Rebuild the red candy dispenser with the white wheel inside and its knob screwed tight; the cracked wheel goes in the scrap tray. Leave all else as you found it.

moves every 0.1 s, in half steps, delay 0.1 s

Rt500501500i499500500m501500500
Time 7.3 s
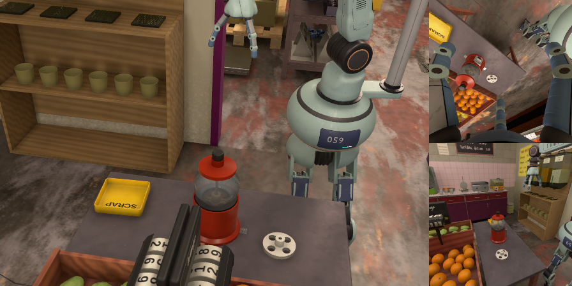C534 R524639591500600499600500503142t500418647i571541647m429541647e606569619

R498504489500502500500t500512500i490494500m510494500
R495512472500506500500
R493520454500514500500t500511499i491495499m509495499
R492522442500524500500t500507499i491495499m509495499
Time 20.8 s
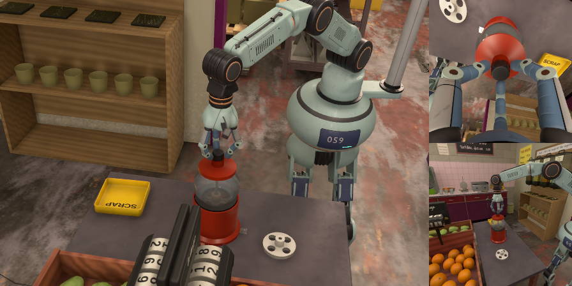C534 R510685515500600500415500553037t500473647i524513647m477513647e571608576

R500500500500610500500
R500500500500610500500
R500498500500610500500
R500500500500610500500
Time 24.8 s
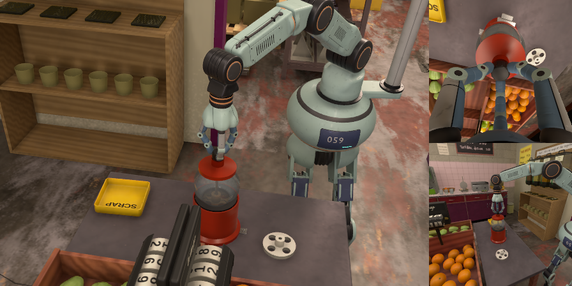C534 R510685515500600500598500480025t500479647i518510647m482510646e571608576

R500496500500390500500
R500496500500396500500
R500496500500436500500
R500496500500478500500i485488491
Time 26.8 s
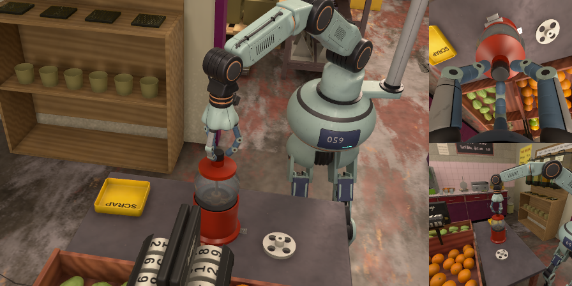C534 R510685515500600500535500406037t500473647i523513647m477513646e571608576

R500500500500608500500
R500500500500608500500
R500500500500610500500
R500500500500612500500
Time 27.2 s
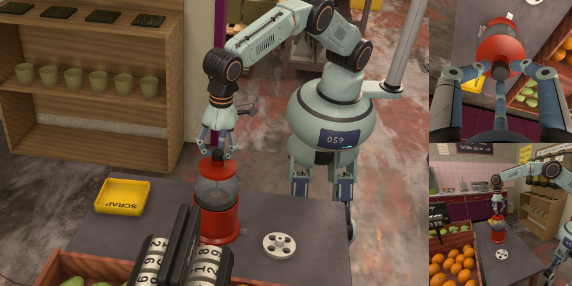C534 R510685515500600500455500411037t500473647i523513647m477513646e571608576

R500500500500610500500
R500500500498610501500
R500500500498610501500
R500500500500610500500
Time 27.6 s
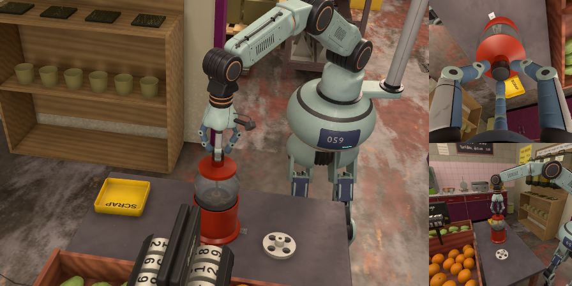C534 R510685515500600500404500473037t500473647i523513647m477513646e571608576

R500500500500610500500
R500500500500608500500
R500500500500610500500
R500500500500612500500
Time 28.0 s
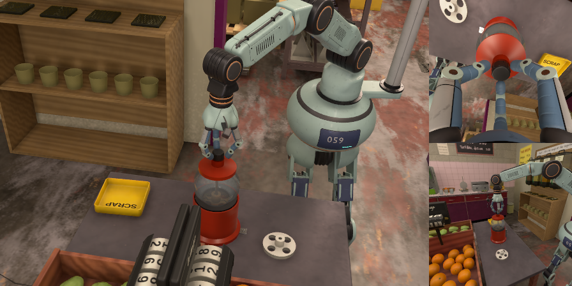C534 R510685515500600500415500553037t500473647i523513647m477513646e571608576

R500500500500608500500
R500500500501610502500
R500500500501610502500
R500500500498610501500
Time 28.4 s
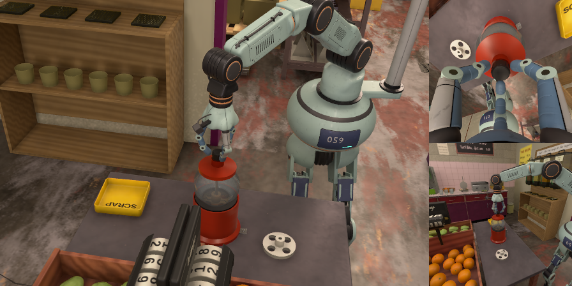C534 R510685515500600500481500598037t500473647i523513647m477513646e571608575

R500500500498610501500
R500500500500602500500
R500500500500564500500
R500500500500522500500
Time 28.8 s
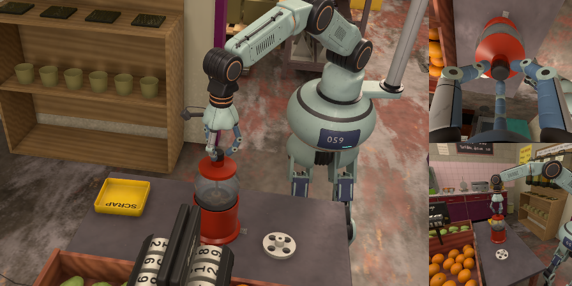C534 R510685515500600500554500584037t500473647i523513647m477513646e571608576

hold
hold
R500500500500494500500t500506500i496498500m504498500
R500500500500486500500
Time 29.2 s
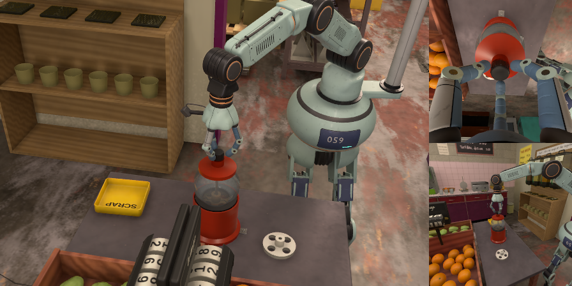C534 R510685515500600500558500582037t500473647i523513647m477513646e571608576

R500500500500476500500t500506500i495498500m504498500
R500500500500464500500t500501500i495497500m504497500
R500500500500440500500m504497500
R500500500500418500500t500503499i499499499m501499499
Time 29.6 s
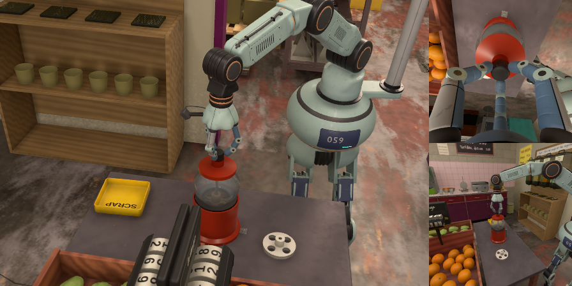C534 R510685515500600500537500593028t500477647i519511647m481511647e571608576

R500500500500402500500t500509497i493495496m507497497
R499500498500394500500t500514494i487492492m513494493
R500500500500390500500t500515493i483490491m516491491
R500500500500390500500
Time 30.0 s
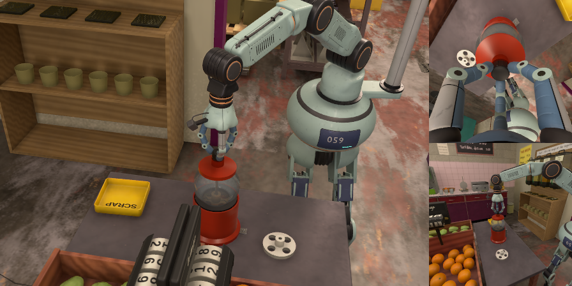C534 R510685515500600500464500593025t500479647i517511646m482511646e571608576

R500498500500390500500i485489492
R500498500502390499500
R500498500502390499500
R500498500500390500500
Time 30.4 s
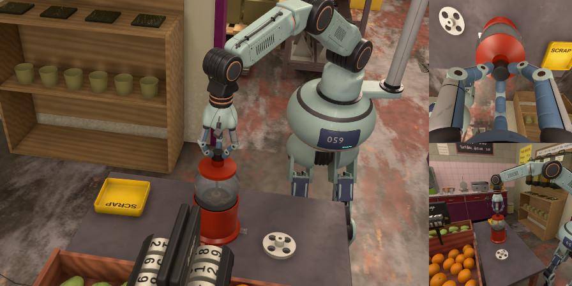C534 R510685515500600500407500536025t500480646i517511646m482511646e571609575

R500498500500390500500
R500498500500388500500
R500498500500390500500
R500498500500392500500
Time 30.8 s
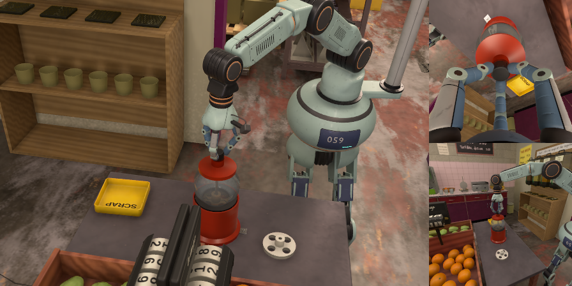C534 R510685515500600500410500456025t500480646i517511646m482510646e571608576

R500498500502390499500
R500498500502390499500
R500498500500390500500
R501498502500390500500
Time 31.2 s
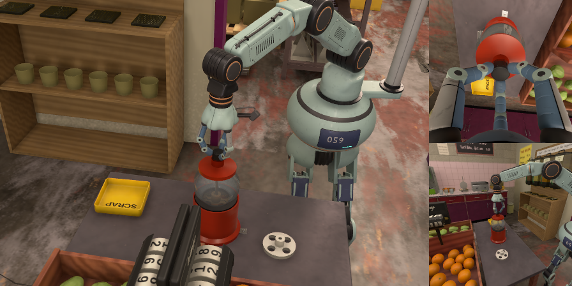C534 R510685515500600500462500408025t500479646i517511646m482510646e571608576

R500498500500390500500
R500498500500390500500i486488492m516492492
R500498500500390500500
R500498500500390500500
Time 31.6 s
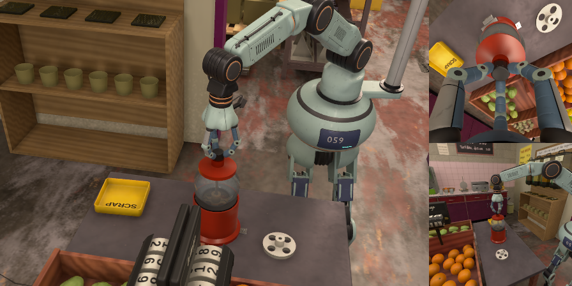C534 R510685515500600500551500414025t500479646i517511646m482511646e571608576

R500498500500388500500
R501498502500390500500
R501496502501390502500
R500496500501390502500
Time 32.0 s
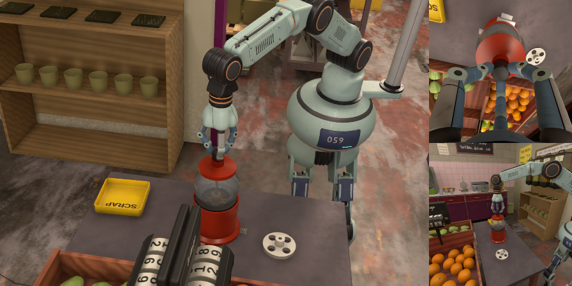C534 R510685515500600500598500481025t500479646i518511646m482511646e571608576

R500496500500392500500
R500496500500396500500
R500496500500434500500
hold
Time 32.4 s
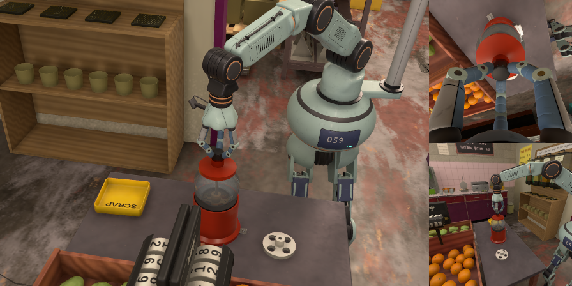C534 R510685515500600500585500553025t500479646i518511646m483511646e571608576

Rt500513494i485489491m515490492
R501496502500500500500
hold
Rt500510496i488492494m511493494
R500496500500506500500t500504499i496497499m504498499
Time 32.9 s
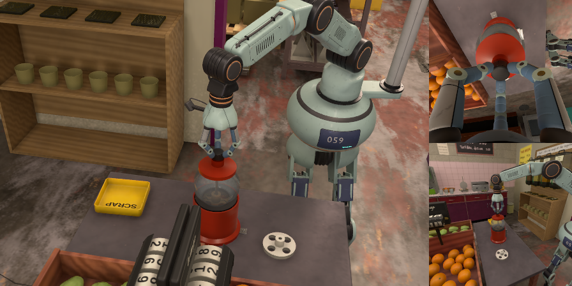C534 R510685515500600500582500557025t500479647i518511646m482511646e571608576

R500498500500514500500t500499500i501501500m499501500
R501500502500524500500t500497500i503502500m497502500
R501500502500536500500t500496499i503502499m496502499
R500500500500560500500
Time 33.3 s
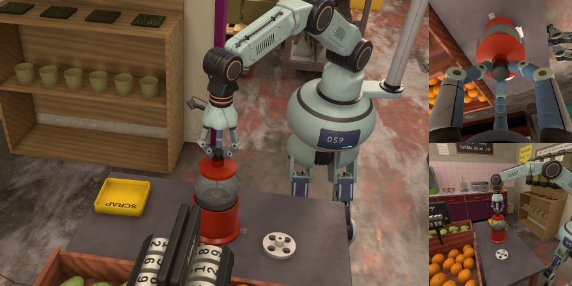C534 R510685515500600500591500541031t500476647i520512646m480513646e571608576

R500502500500584500500i502501500m499501500
R500502500500598500500t500499500m499500500
R500500500500606500500m499500501
R500500500500608500500
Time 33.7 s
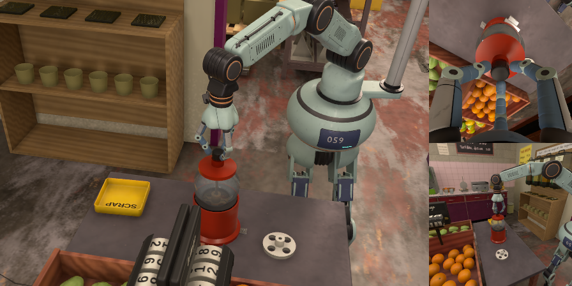C534 R510685515500600500596500473035t500474646i522513646m478513646e571608576

R500500500500610500500i501500500
R500500500500610500500
R500500500500610500500
R500500500500610500500
